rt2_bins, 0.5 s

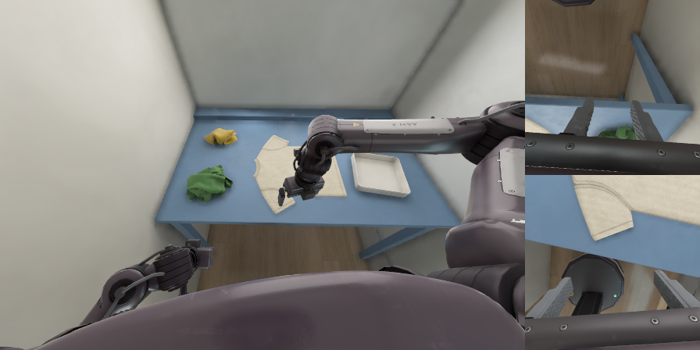R 401 -177 187, 5 4 -100, 12 -99 -3, 110. L 293 162 124, 37 0 -93, 15 99 7, 49. Base. Camera 126 -12 726, 59 -9 -80, -16 -99 0

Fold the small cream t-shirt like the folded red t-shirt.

0 128 127 128 128 128 128 0 129 126 129 130 123 123 141 128 127 128
